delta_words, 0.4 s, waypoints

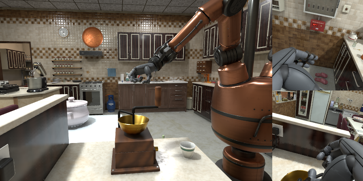R 10 55 611, -15 78 -61, -99 -11 10, 12, tips 15 22 90, 15 57 91, 5 36 62, -9 34 55. L 768 -83 487, -74 54 -40, -52 -9 85, 81, tips 13 10 103, 18 -89 104, 3 -89 105, -11 -90 102. Camera 1264, 0 13 99, 100 0 0

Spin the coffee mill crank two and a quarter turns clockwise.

R right 56 up 15 near 20 tipnear 1 cw 8 tipright 5 open 16t497489500i498511500m500500500r500500500 L right 0
